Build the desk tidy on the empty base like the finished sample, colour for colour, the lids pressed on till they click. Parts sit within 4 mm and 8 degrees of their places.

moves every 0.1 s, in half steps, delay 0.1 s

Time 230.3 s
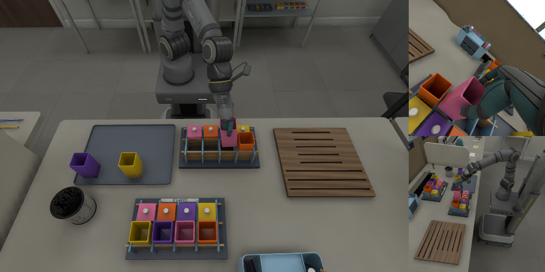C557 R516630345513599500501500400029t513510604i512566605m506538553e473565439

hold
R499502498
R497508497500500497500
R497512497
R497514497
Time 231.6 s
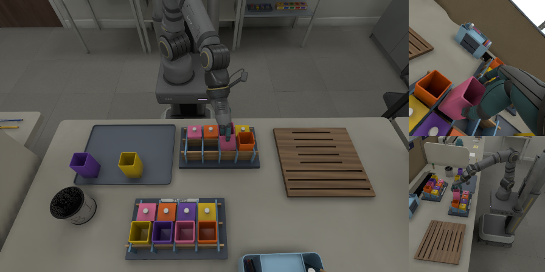C557 R515634343513599500501500400029t511510604i514567605m506538553e475566437

R507512499499500508500
R507512499499500508500
R507510499499500508500
R507512499499500508500
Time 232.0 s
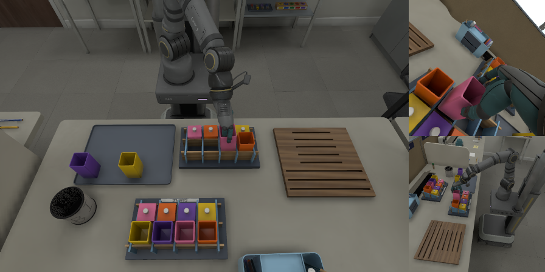C557 R516636343508600500501500400029t512510604i514566605m506538553e476566436

R508512501499500508500
R507512502
R504510502500500506500t503522496
R503510503500500506500
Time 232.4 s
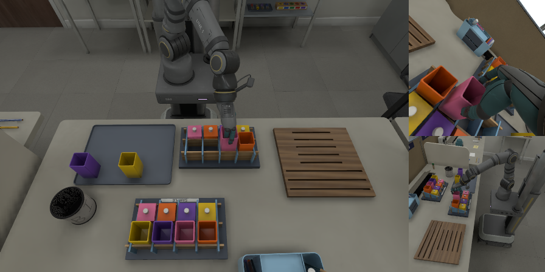C557 R517638343504600500500500400029t512510604i514567605m506538553e478567435

R501512502
R500514500
R499514498
R500514500
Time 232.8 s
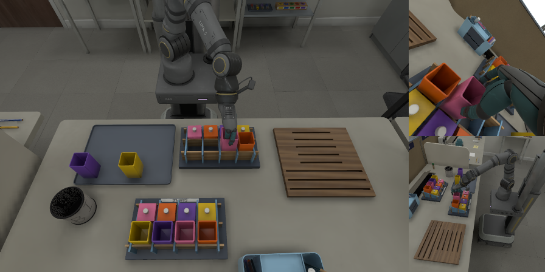C557 R518641343502600500500500400029t513510604i514567605m506538553e479567434

R500512500
R498514501
R497514500
R497514500
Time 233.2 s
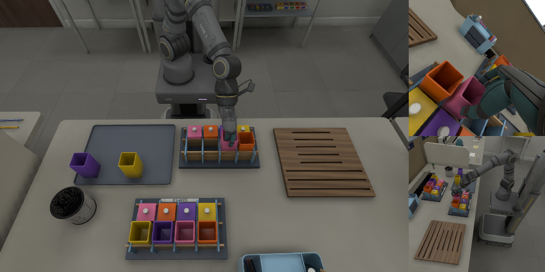C557 R518644344502600500500500400029t513510604i514567605m506538553e479567433

R499512498e513504499
R500512500t504522496i501478495e513504499
R500512500501498502500
R500512500
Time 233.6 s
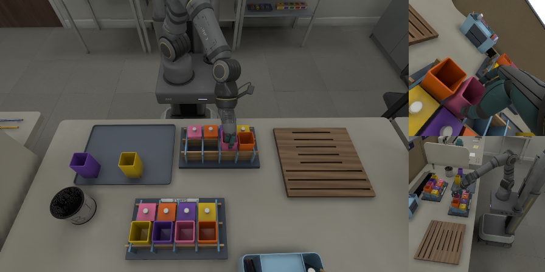C557 R518646344502600500501500400029t514510605i513566605m506538553e481568433

R499514498
R500512500498500501500
Rt501522496
hold
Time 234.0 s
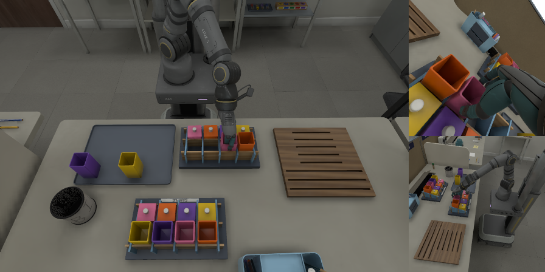C557 R518648343501600500501500400029t514510605i513566605m506538553e482568433

hold
Rt501519497i502482497
Rt500508499i500492499
Rt500499500i500501500
Rt500499500i500501500
Rt500498500i500501500
Rt500498500i500501500
Rt500496500i500504500
Rt500494500i501507500m500499504
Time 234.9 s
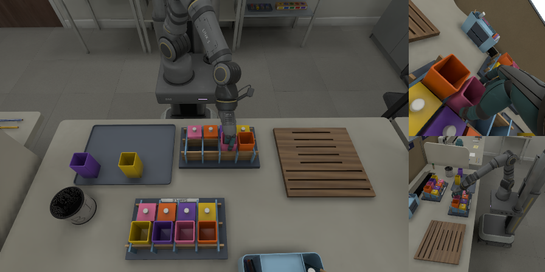C557 R518648344501600500501500400034t514507604i512570605m506538553e482568433

Rt499496500m500498506
Ri500503500m500499506
Rm500500505
R497478500
